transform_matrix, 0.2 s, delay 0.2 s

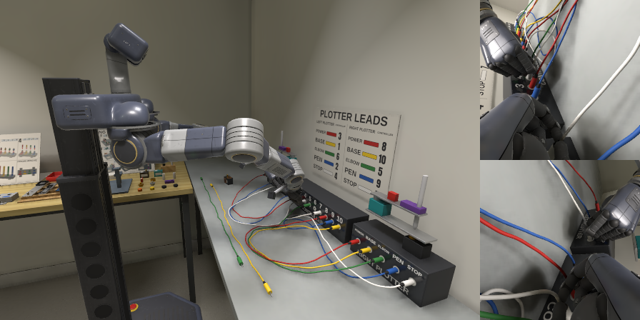R 657 -106 41, 55 -2 -83, -1 100 -3, 0, tips 18 38 104, 19 51 107, 7 45 63, -10 42 56, -22 42 51. L 659 81 41, 51 2 -86, 1 100 3, 0, tips 19 -38 105, 19 -52 108, 6 -45 63, -10 -42 56, -22 -41 51. Base. Camera 154 -912 486, 29 92 -27, 95 -30 -1
right matrix: -0.833 -0.010 0.554 0.657 -0.027 0.999 -0.023 -0.106 -0.553 -0.034 -0.832 0.041; gripper: 0.000; thumb: 0.018 0.038 0.104; index: 0.019 0.051 0.107; middle: 0.007 0.045 0.063; ring: -0.010 0.042 0.056; little: -0.022 0.042 0.051
left matrix: -0.862 0.010 0.507 0.659 0.026 0.999 0.024 0.081 -0.506 0.033 -0.862 0.041; gripper: 0.000; thumb: 0.019 -0.038 0.105; index: 0.019 -0.052 0.108; middle: 0.006 -0.045 0.063; ring: -0.010 -0.042 0.056; little: -0.022 -0.041 0.051
base: 0.000 0.000 0.000

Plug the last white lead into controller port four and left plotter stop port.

right matrix: -0.828 -0.001 0.561 0.676 -0.020 0.999 -0.028 -0.112 -0.561 -0.035 -0.827 0.045; thumb: 0.020 0.056 0.094; index: 0.023 0.034 0.095; middle: 0.007 0.044 0.063; ring: -0.011 0.042 0.056; little: -0.021 0.041 0.052
left matrix: -0.858 0.002 0.513 0.675 0.018 0.999 0.027 0.086 -0.513 0.032 -0.858 0.043; thumb: 0.020 -0.057 0.094; index: 0.023 -0.034 0.094; middle: 0.006 -0.044 0.064; ring: -0.011 -0.042 0.056; little: -0.021 -0.041 0.051
base: -0.001 0.000 0.000
